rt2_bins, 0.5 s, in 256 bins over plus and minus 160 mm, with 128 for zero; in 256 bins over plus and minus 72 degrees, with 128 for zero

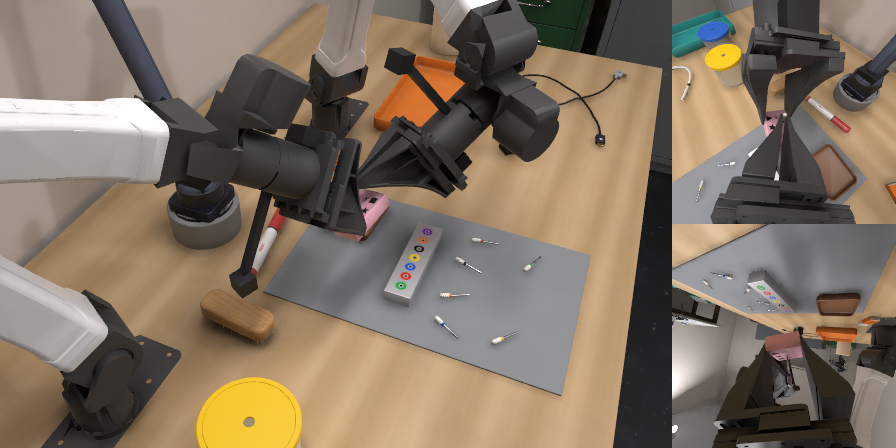R 231 -31 114, 45 66 -60, -89 32 -31, 39. L 234 4 161, -47 -69 -55, -73 65 -21, 5. Camera 443 -536 625, -30 67 -68, 91 41 0

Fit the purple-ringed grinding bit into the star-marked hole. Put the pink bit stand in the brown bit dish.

0 128 127 127 128 128 128 155 127 125 127 128 129 127 255
